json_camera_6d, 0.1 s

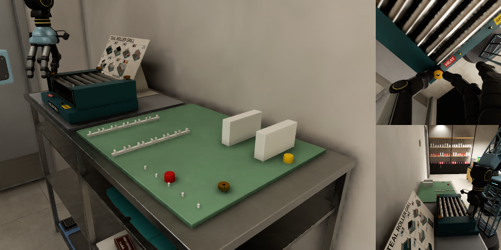R -589 -240 1247, 0 93 36, -14 36 -92, 19, tips 0 -22 175, 30 96 176, 0 20 178, -30 95 177. Base. Camera 384, 0 -93 -36
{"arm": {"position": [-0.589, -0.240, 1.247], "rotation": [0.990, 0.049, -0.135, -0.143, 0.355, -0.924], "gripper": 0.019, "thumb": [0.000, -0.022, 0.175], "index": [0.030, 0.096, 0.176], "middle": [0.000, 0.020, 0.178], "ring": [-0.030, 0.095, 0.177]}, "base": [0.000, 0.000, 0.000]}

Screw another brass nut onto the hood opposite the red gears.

{"arm": {"position": [-0.590, -0.240, 1.246], "rotation": [0.991, 0.046, -0.127, -0.135, 0.353, -0.926], "gripper": 0.005, "thumb": [0.000, -0.023, 0.175], "index": [0.030, 0.095, 0.176], "middle": [0.000, 0.019, 0.178], "ring": [-0.030, 0.094, 0.177]}, "base": [0.000, 0.000, 0.000]}
